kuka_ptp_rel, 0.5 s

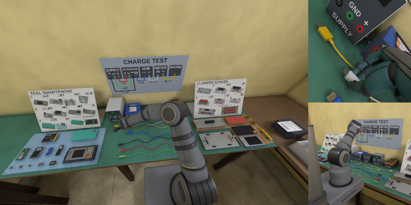R joints -7 49 43 101 -95 43 101, 475 301 12, 0 0 -100, 99 12 0, 10, tips 13 28 104, 20 51 105, 4 50 105. Torso joints 513. Base. Head -6 44. Camera 21 151 690, 72 -7 -70, -10 -99 0

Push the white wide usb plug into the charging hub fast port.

PTP_REL {A1 -0.13, A2 0.06, A3 0.00, A4 -0.08, A5 0.02, A6 0.09, A7 0.03}
GRIP(0.0)
SET_thumb({thumb_x 1.3, thumb_y -1.1, thumb_z 0.7})
